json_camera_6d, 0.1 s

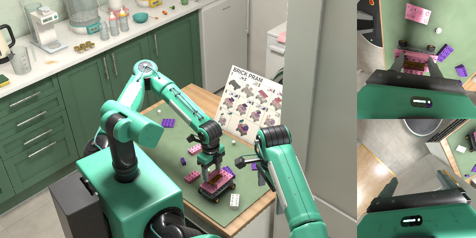R 268 223 1308, 8 81 58, -28 -54 79, 110. L 133 216 1787, 8 81 59, 71 -46 53, 62. Base. Camera 1314, -8 -81 -58
{"right": {"position": [0.268, 0.223, 1.308], "rotation": [-0.957, 0.226, -0.182, -0.279, -0.542, 0.793], "gripper": 0.110}, "left": {"position": [0.133, 0.216, 1.787], "rotation": [-0.699, -0.372, 0.610, 0.710, -0.460, 0.533], "gripper": 0.062}, "base": [0.000, 0.000, 0.000]}

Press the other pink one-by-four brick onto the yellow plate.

{"right": {"position": [0.268, 0.223, 1.308], "rotation": [-0.957, 0.226, -0.182, -0.279, -0.541, 0.793], "gripper": 0.110}, "left": {"position": [0.133, 0.221, 1.790], "rotation": [-0.699, -0.372, 0.611, 0.710, -0.460, 0.533], "gripper": 0.052}, "base": [0.000, 0.000, 0.000]}
